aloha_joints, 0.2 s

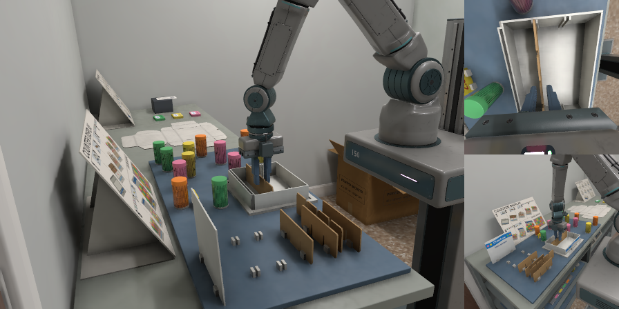R joints 1 35 -17 126 28 22 50, 445 -106 66, 1 0 -100, -100 2 -1, 20. Torso joints 612. Camera 827 777 467, -30 -90 -32, -94 34 -5
[0.016, 0.616, -0.297, 2.203, 0.490, 0.380, 0.874, 0.18, 0.612]

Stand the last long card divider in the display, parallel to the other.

[-0.046, 0.537, -0.366, 2.206, 0.437, 0.462, 0.918, 0.18, 0.613]
